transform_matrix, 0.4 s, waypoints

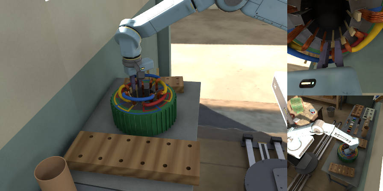R 716 153 121, 0 1 -100, 70 71 1, 15. Base. Camera 471 864 561, 24 -80 -55, -97 -24 -8
matrix: -0.714 0.700 0.005 0.716 0.700 0.714 0.011 0.153 0.004 0.011 -1.000 0.121; gripper: 0.015
base: 0.000 0.000 0.000

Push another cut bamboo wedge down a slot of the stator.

matrix: -0.710 0.704 0.004 0.716 0.704 0.710 0.011 0.152 0.005 0.011 -1.000 0.145
